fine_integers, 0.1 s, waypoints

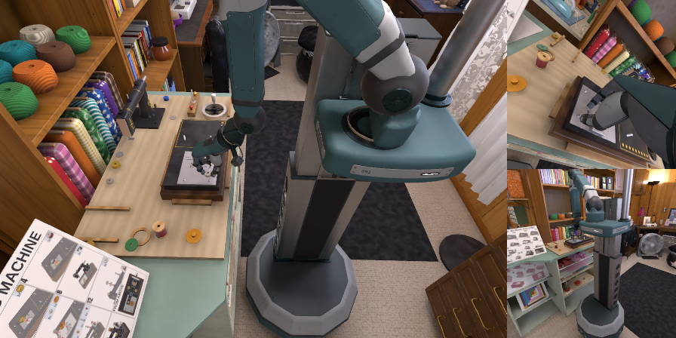R 18 -389 987, 1 -2 -100, -20 -98 2, 6, tips 16 33 124, 15 63 125, 7 45 63. Base. Camera 545 -262 1606, -66 1 -75, -2 100 2
1824,-38850,98703,31088,-3173,165,584,1567,3337,12419,1520,6324,12498,671,4519,6255,0,0,0

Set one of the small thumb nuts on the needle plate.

1120,-38914,98345,31007,-3326,90,0,1666,4729,11972,1729,4947,12074,669,4522,6247,88,0,-1
